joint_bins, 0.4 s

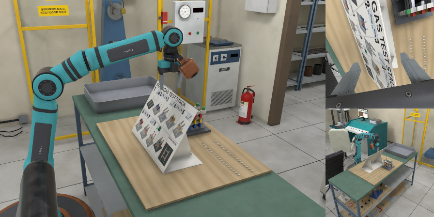R joints -36 7 69 0 104 80, 577 381 315, 0 0 -100, 69 73 0, 77. Base. Camera 1065 -829 758, -37 84 -39, 92 40 1

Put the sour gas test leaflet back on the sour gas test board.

128 102 153 128 129 129 255 128 128 128
